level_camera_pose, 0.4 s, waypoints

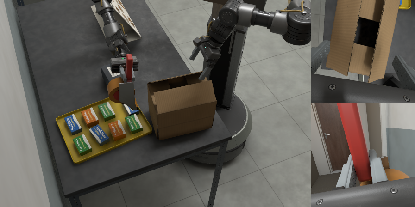R -125 1049 1010, 25 -15 -96, -97 -11 -24, 22. L 150 1070 1088, -41 91 -10, -25 0 97, 110. Base. Camera 1397, -1 77 64, 100 2 0
R469762502525485404403489476022 L538767522459591490475500597110 B500500500

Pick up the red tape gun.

R470761501525479405403500475000
